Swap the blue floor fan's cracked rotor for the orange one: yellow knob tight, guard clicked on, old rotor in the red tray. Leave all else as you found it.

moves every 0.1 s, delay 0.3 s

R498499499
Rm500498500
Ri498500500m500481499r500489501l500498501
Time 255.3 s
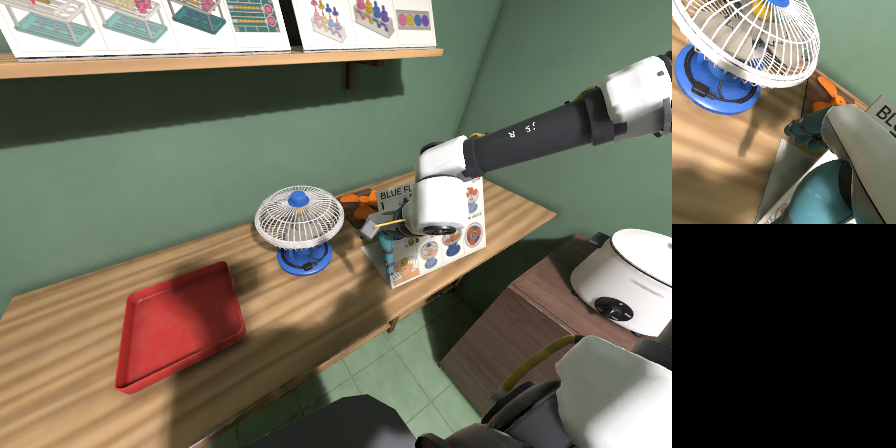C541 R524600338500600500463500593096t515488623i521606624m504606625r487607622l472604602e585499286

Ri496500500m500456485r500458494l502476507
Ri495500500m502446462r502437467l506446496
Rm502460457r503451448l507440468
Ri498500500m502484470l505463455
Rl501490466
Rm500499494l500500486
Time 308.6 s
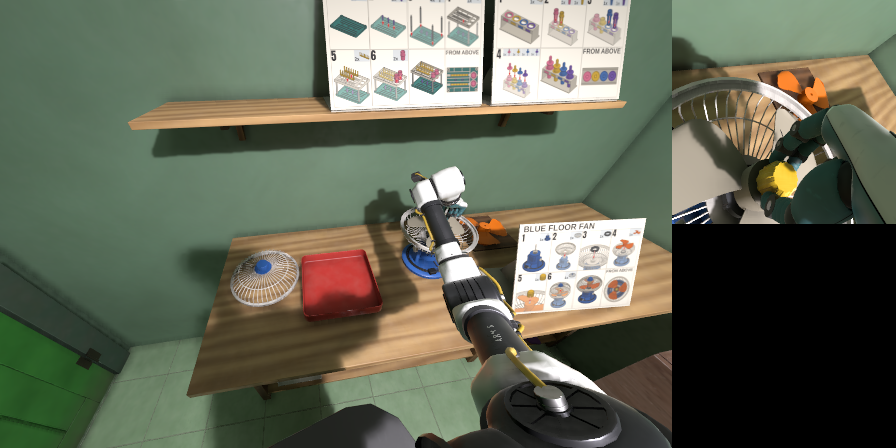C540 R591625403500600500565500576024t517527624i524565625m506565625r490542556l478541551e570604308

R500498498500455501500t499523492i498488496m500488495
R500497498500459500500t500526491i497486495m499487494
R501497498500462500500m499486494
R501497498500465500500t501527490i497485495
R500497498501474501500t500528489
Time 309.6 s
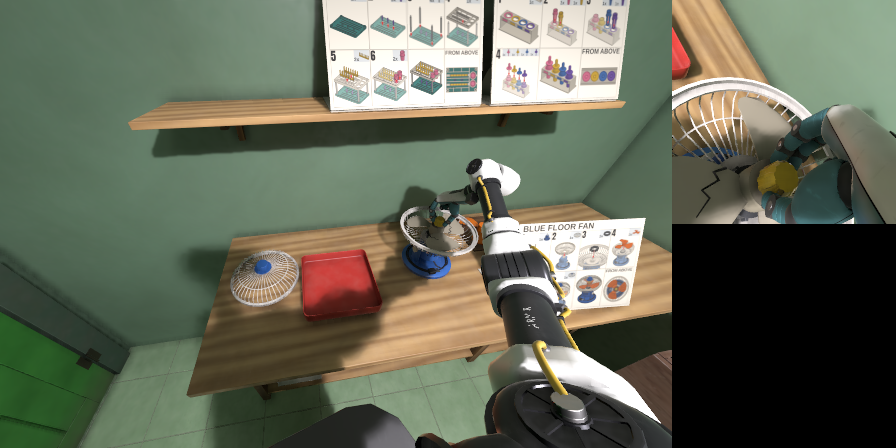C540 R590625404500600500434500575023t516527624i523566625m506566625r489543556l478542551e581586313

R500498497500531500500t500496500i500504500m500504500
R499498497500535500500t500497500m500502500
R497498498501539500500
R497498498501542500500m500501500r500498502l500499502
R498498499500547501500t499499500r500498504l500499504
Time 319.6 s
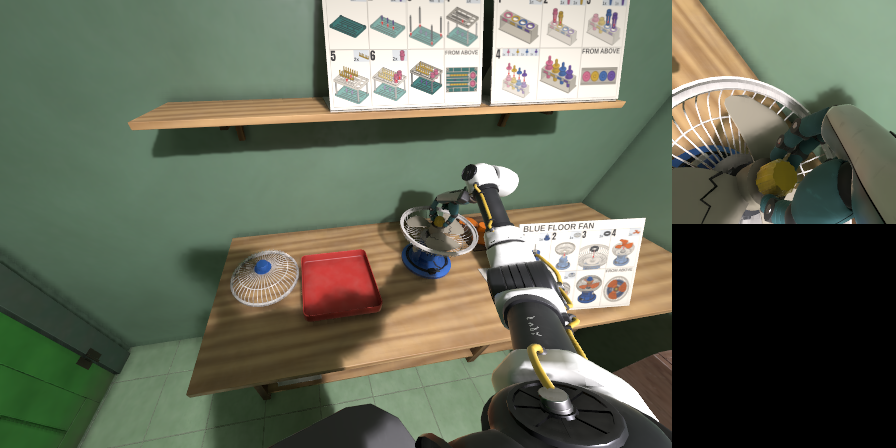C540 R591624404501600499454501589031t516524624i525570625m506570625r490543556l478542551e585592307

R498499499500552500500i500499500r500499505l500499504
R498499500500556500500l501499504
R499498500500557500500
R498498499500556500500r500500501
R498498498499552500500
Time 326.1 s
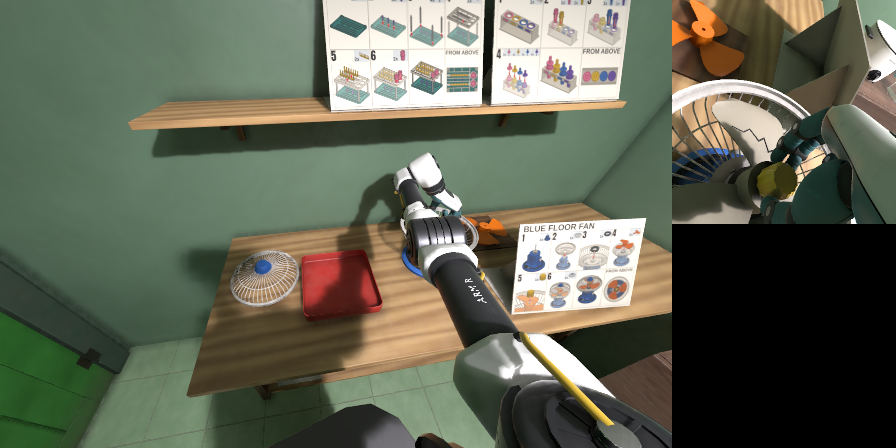C540 R591624404500600500599500485029t515524624i524568625m506567625r490540566l479539560e546578328

R500497497500499500500r500500497l501501497
R500497497500493500500t506542480i496479492m500480491r500500497l501500497
R500497497500487500500t505540482i496480493r500500497l500500498
R500497497500483500500t504537484i497482494m499482492r500500497l500500498
R500497497500482500500t502532487i498484494m498485493r500500497l500500498
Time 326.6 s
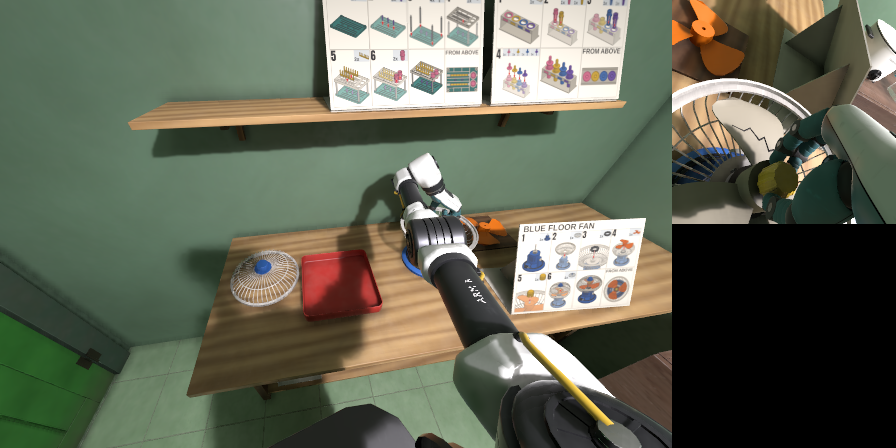C540 R591624404500600500599500486023t515527624i524565625m506565624r490540563l479539557e546578328

R500497497500482499500t502529490i498486496m499487495l500501498
R500497497500481499500t500524493i498488497m500489496r500501498l500501498
R500498497500472500500t499522493i499489497m501491496
R501498498500460501500t499520494i499489497m500491496l500501499
R501498498500451500500t498519495i499490497m500492497r499501499
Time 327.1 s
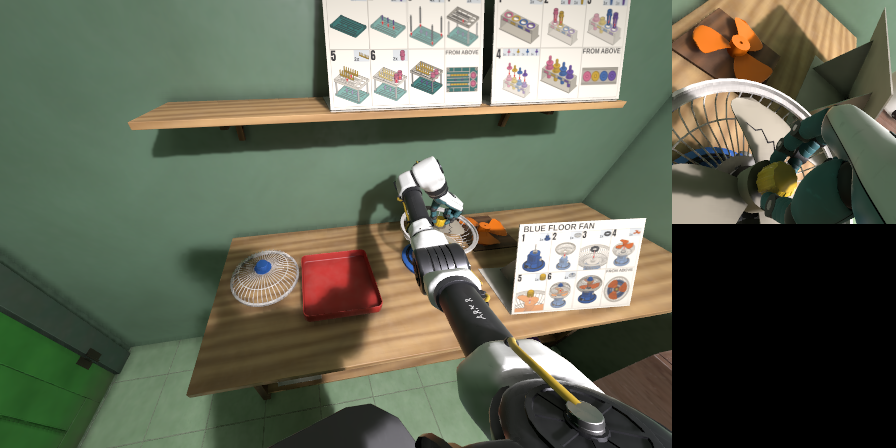C540 R591624403500600500599500514023t517526624i524565625m505564625r491540558l479539553e552593321

R501498498500447500500t498518495l500501499
R500498498500445500500t498520494i498490497m500491497r499501499
R500498497500444500500t498521493m500491496r500502499
R500498497500447501500t499523493i498489497m500490496
R500498497500451501500t499524492i498487496m500488495
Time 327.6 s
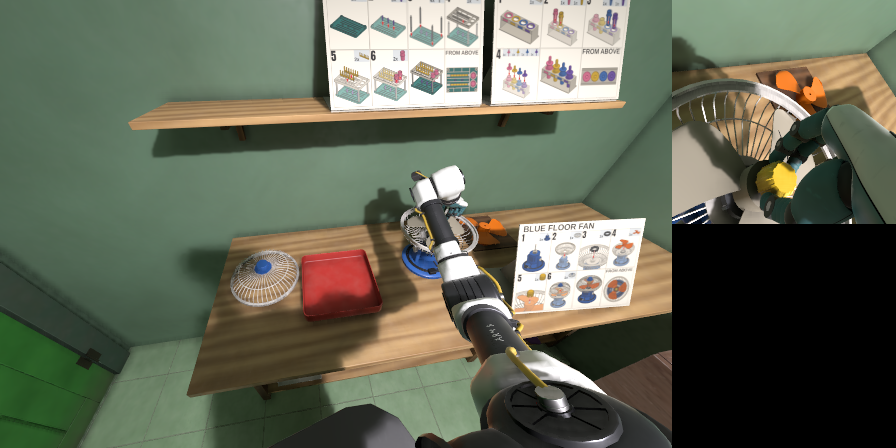C539 R591624404500600500566500575024t517526624i525565625m506565625r490541557l478541551e569604309

R500498498501453501500t499526490i497485495m500486494
R500498498501456501500t499526491
R501498498500459500500
R500497498500468500500t500527490
R500496498500482500500t500526491m500487495
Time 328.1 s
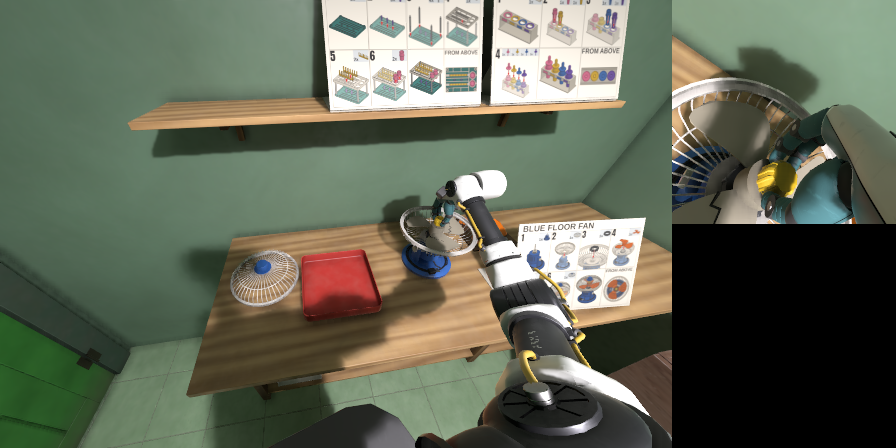C539 R590624404501600500481500598024t516527624i524566625m506566625r490543556l478541551e586596303

R500496497t500525492i498486496
R500495497
Rt500523492i498487496m499488495
Rt501522493i498488496
Rt501521493i498489496m500489495
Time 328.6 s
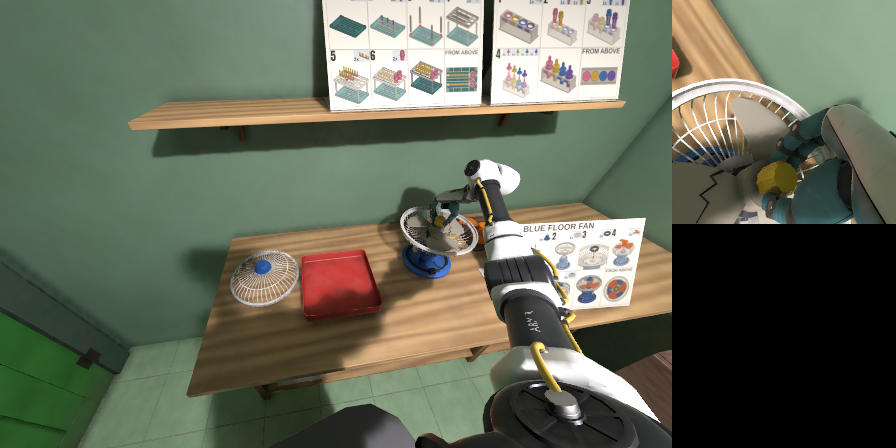C540 R590624404500600500440500580024t515527624i524566625m506566625r490543556l478541551e583588311

Ri498489497
hold
R500493498t501524492i497487496m499487495
R499483498
R498478497
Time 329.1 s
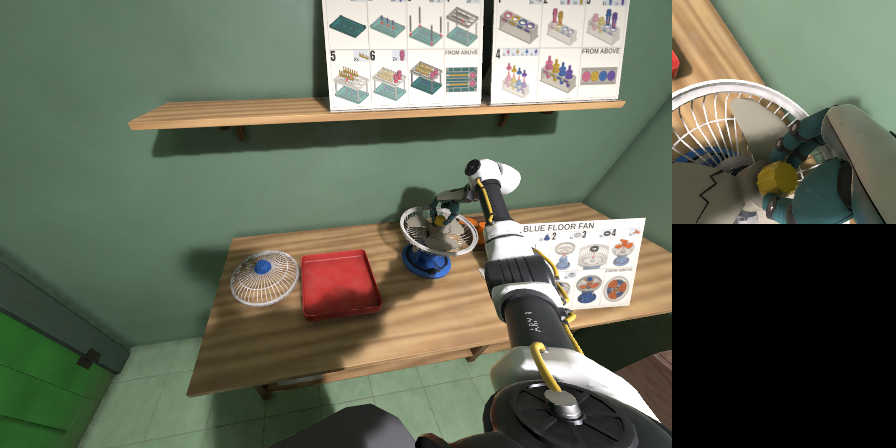C540 R590623404500600500441500580024t514527624i525566625m507566625r490543556l478541551e583588311

R496481496500501499500
R488486495500503498500
R478487492500505495500
R467487486500508493500t504523493
R457489479500510492500
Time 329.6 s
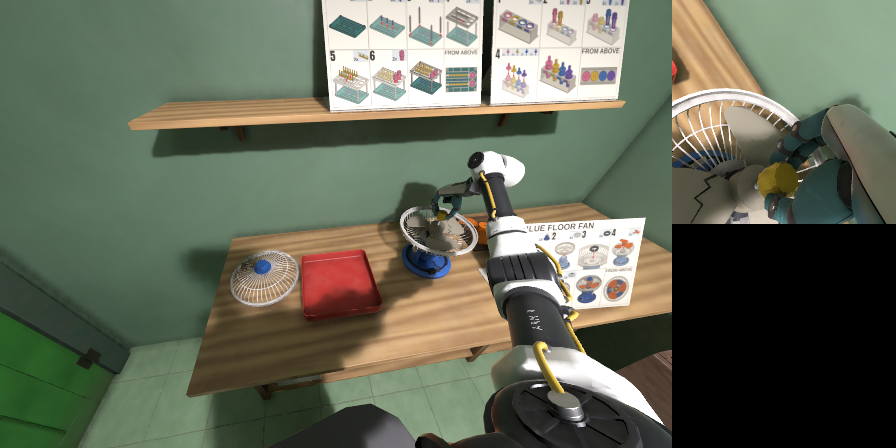C539 R590617403501600500441501581022t513528624i524564625m506565625r490543556l478541551e583587311

R452493472500512492500t504522493i498489497m500488495
R451498467500513492500
R454505462501513494500t503522493i498490497m500489496
R460513459501513495500t502521494
R467521456501513497500m500490496
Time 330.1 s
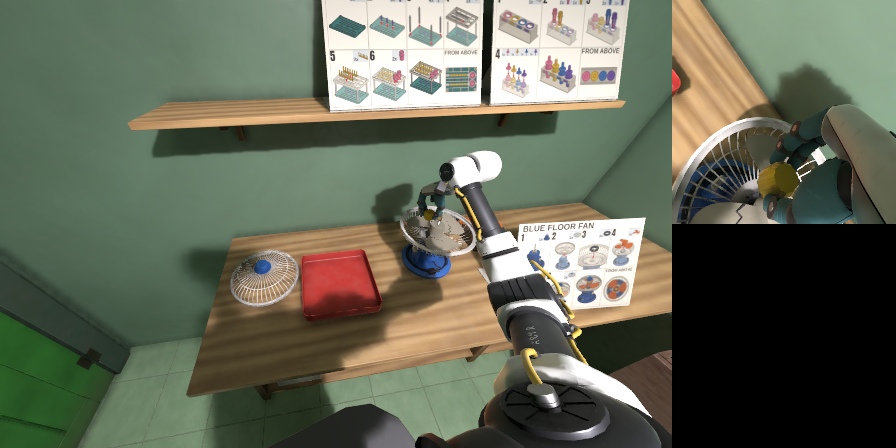C539 R573612396513599499454507589023t514527624i524565625m506565625r490543556l478541551e585597304

R475528456502513498500
R483534457502513499500
R492540460502513501500
R499544464502514503500
R506548469502514504500
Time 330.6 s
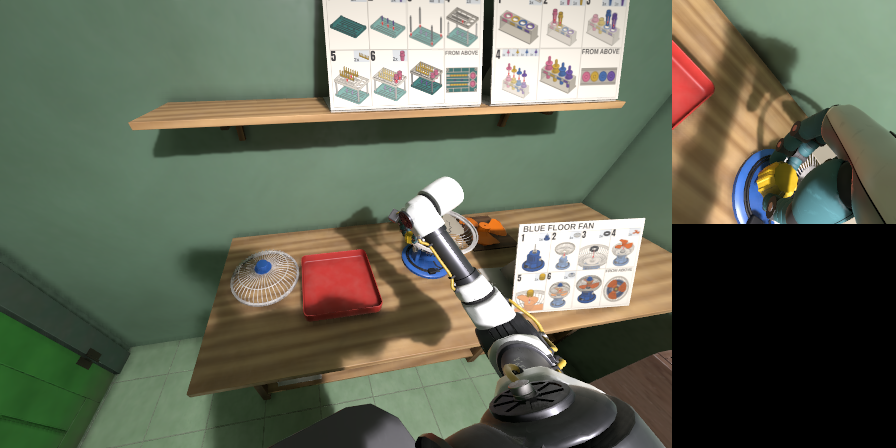C539 R555620375521598499477506597024t514527624i524565625m506565625r490543556l478541551e581614291

R511549475502514505500
R516551481502514507500
R518549487502513508500
R517545493502511508500
R512535497502509507500
